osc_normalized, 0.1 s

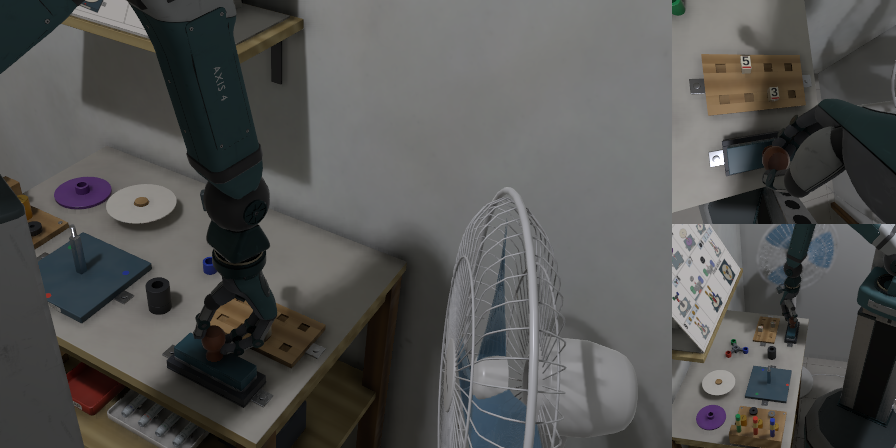R 110 -370 76, 28 54 -80, -37 -71 -60, 27, tips 15 23 124, 23 66 125, 6 64 125. Camera -525 -35 785, 62 -52 -59, -62 -79 4

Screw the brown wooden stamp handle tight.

[-0.008, 0.006, -0.001, -0.002, 0.002, -0.338, 0.76, 0.000, 0.000, 0.000, 0.000, 0.000, 0.000, 0.000, 0.000, 0.000]
